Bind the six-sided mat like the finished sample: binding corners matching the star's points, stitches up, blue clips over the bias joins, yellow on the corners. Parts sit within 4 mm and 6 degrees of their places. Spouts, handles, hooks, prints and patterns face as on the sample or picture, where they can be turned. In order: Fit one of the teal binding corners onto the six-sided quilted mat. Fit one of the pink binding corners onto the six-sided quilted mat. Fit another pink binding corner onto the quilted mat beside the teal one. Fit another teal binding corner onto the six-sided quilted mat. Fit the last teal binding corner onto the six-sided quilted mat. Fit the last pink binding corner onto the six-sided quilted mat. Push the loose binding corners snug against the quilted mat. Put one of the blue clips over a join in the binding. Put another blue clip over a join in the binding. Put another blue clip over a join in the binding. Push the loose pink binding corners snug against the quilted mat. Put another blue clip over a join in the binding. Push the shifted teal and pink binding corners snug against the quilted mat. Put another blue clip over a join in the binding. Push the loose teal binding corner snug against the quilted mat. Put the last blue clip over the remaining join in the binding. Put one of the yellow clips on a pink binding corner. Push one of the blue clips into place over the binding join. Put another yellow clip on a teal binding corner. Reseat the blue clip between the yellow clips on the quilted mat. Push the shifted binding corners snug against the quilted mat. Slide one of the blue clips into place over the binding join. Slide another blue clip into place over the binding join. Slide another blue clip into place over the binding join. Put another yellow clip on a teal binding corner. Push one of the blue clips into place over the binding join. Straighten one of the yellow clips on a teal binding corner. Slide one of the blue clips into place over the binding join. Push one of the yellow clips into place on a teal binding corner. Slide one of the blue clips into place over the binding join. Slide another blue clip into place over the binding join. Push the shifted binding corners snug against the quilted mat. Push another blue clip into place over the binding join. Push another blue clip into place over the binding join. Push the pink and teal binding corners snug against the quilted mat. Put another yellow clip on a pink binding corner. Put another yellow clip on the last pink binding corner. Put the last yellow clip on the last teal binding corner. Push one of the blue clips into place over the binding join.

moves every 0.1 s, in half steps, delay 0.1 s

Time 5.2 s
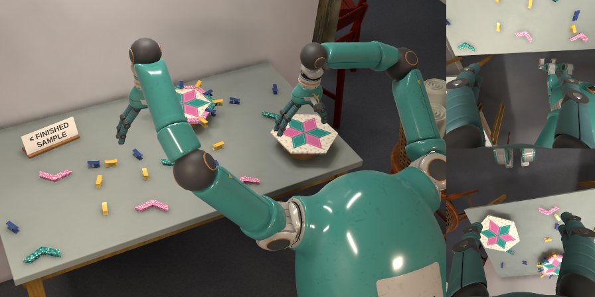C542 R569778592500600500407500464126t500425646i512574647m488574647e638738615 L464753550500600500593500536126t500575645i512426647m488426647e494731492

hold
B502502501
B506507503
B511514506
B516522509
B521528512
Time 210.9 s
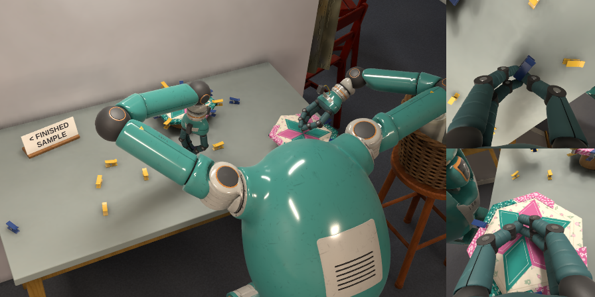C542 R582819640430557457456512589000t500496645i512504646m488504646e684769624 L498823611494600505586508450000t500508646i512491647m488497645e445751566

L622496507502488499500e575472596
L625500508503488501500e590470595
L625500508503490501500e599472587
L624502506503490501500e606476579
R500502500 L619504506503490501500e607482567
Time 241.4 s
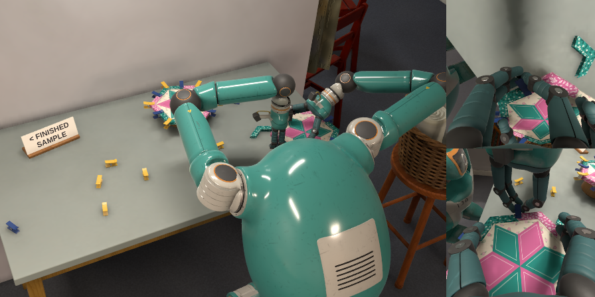C542 R571818634428557460446491584123t500429645i512570647m488569647e681768630 L558825623500600500495500600000t500509645i512496645m488492647e485778610

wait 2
R499506498503500501500 L501500502
R501514497505500502500 L502500504
R502516499505500502500e505512497 L502500504
R502516499504500503500e503510496
R500520500
R502524499
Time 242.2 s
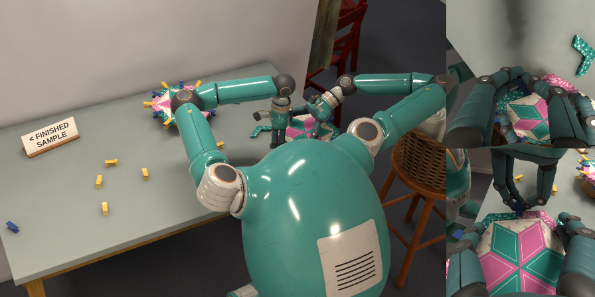C542 R572822633427557461446488583124t500429645i512570647m488569647e681769629 L558825624500600500495500600000t500510645i512496645m488492647e485779611

R500522500502500499500t500501500
hold
hold
R500520500507500501500
Rt500501501
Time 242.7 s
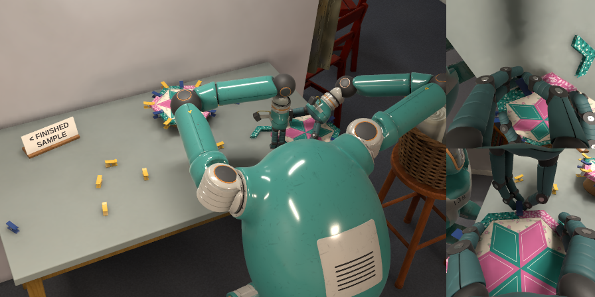C542 R571822633428556460446490584124t500429645i512570647m488570647e681769630 L558825624500600500495500600000t500510646i512496645m488492647e485779611

L501498502
hold
Rt500502501 L501498502
hold
Rm500499500 L501498502
hold
Rt500502501 L503498501t500491496i500503499m500512495
L506498499t500489495i500504498m500513494
L509498500502502499500i500504498
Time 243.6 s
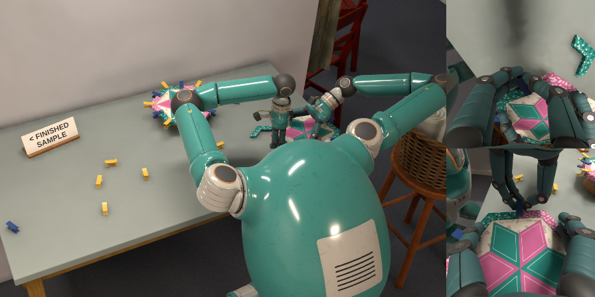C542 R572822633428557460446490584124t500429645i512570647m488570646e681769630 L558825624500600500495500600000t500510646i512497644m488492647e485779611

L511498499i500503499
Rt500503501 L511498499
hold
R500520500t500504502
Rt500505502
hold
L509498500500502500500t500486493i500503498m500515493
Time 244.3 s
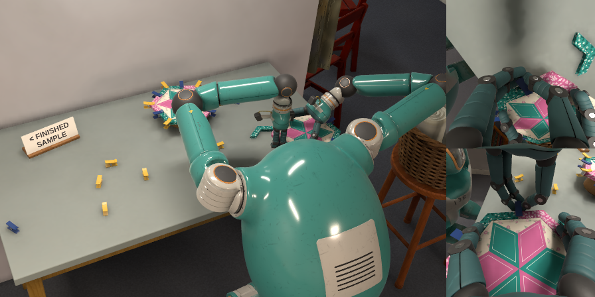C542 R572822633428557460446490584125t500428645i512570647m488570646e681769630 L559825623500600500495500600000t500510646i512500643m488492647e486778611

Rt500506502 L512498498t500485492i500504498m500516492
Rm500499501 L514498497500504500500
L516498496
Rt500507502 L514498497502504499500
Lt500486493
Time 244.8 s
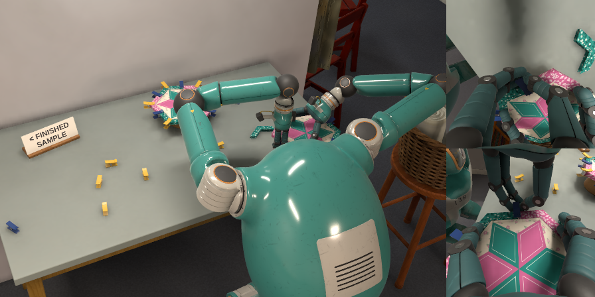C542 R572822633428557460446491584126t500427645i512570647m488570646e681769630 L560825623499600500497500600000t500509645i512501643m488492647e488778611

Rt500508503
hold
Rt500508503
Rt500509503m500498501
hold
L503496501
